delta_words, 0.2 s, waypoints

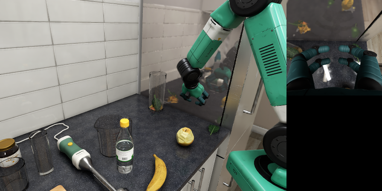R 272 361 825, 36 74 57, 78 8 -61, 20, tips 18 -18 130, 18 18 130, -18 18 130, -18 -18 130. Camera 507, 1 39 92, 100 -3 0

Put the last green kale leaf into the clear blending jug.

R right 61 down 90 near 78 tipnear 10 cw 8 tipleft 4t500500500i500500500m500500500r500500500
